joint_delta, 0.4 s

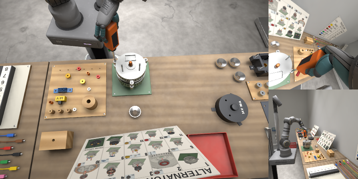R joints -37 9 31 92 -40 91 109, 311 293 286, -1 0 -100, 79 -61 -1, 36, tips 10 15 104, 17 63 105, 4 64 105. Torso joints 571. Base. Camera 642 403 674, -35 -2 -94, -10 100 1

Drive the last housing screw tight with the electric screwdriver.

R500500500499497498497485t506533489i500477493m500486496 B500500500
